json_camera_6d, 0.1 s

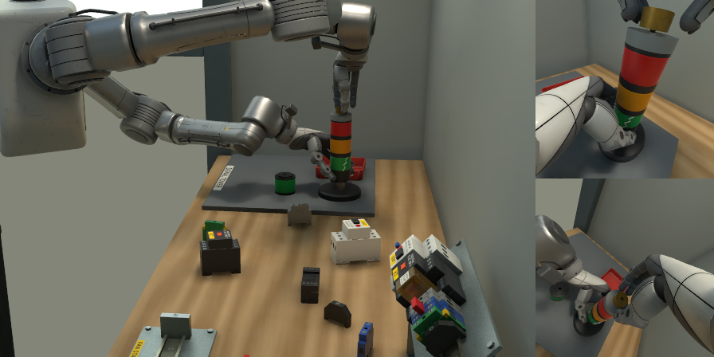R 174 -170 1836, 0 95 31, 1 -31 95, 36, tips 14 24 134, 25 76 135, 6 76 135, -11 77 132. L 172 -13 1889, 50 83 -24, -70 23 -67, 41, tips 14 -23 134, 25 -79 135, 7 -81 135, -11 -74 131. Base. Camera 656, -1 -95 -32
{"right": {"position": [0.174, -0.170, 1.836], "rotation": [-1.000, 0.002, 0.006, 0.005, -0.309, 0.951], "gripper": 0.036, "thumb": [0.014, 0.024, 0.134], "index": [0.025, 0.076, 0.135], "middle": [0.006, 0.076, 0.135], "ring": [-0.011, 0.077, 0.132]}, "left": {"position": [0.172, -0.013, 1.889], "rotation": [0.506, -0.503, -0.701, -0.703, 0.231, -0.673], "gripper": 0.041, "thumb": [0.014, -0.023, 0.134], "index": [0.025, -0.079, 0.135], "middle": [0.007, -0.081, 0.135], "ring": [-0.011, -0.074, 0.131]}, "base": [0.000, 0.000, 0.000]}

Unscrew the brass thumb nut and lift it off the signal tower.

{"right": {"position": [0.173, -0.170, 1.836], "rotation": [-0.947, -0.100, 0.306, 0.322, -0.301, 0.897], "gripper": 0.035, "thumb": [0.014, 0.026, 0.134], "index": [0.025, 0.076, 0.135], "middle": [0.006, 0.076, 0.135], "ring": [-0.011, 0.077, 0.132]}, "left": {"position": [0.171, -0.007, 1.891], "rotation": [0.509, -0.501, -0.700, -0.702, 0.230, -0.674], "gripper": 0.026, "thumb": [0.019, -0.062, 0.120], "index": [0.022, -0.052, 0.127], "middle": [0.007, -0.066, 0.131], "ring": [-0.011, -0.074, 0.131]}, "base": [0.000, 0.000, -0.001]}
